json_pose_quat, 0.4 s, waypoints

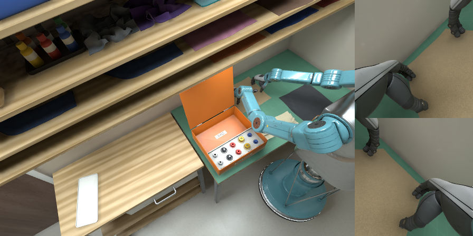R 618 -66 20, 0 1 -100, 100 -3 0, 70, tips 15 4 124, 21 89 125, 4 89 125. L 625 129 20, -1 0 -100, -100 3 1, 70, tips 15 -5 125, 21 -89 126, 4 -89 125. Base. Camera -42 746 1178, 54 -14 -83, -47 -87 -16
{"right": {"position": [0.618, -0.066, 0.020], "rotation": [0.002, -0.718, -0.696, -0.003], "gripper": 0.070, "thumb": [0.015, 0.004, 0.124], "index": [0.021, 0.089, 0.125], "middle": [0.004, 0.089, 0.125]}, "left": {"position": [0.625, 0.129, 0.020], "rotation": [0.002, 0.695, -0.719, -0.003], "gripper": 0.070, "thumb": [0.015, -0.005, 0.125], "index": [0.021, -0.089, 0.126], "middle": [0.004, -0.089, 0.125]}, "base": [0.000, 0.000, 0.000]}

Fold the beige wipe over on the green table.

{"right": {"position": [0.618, -0.065, 0.012], "gripper": 0.071, "index": [0.021, 0.090, 0.125], "middle": [0.004, 0.090, 0.125]}, "left": {"position": [0.625, 0.130, 0.012], "thumb": [0.015, -0.004, 0.125], "index": [0.021, -0.090, 0.126], "middle": [0.004, -0.089, 0.126]}}
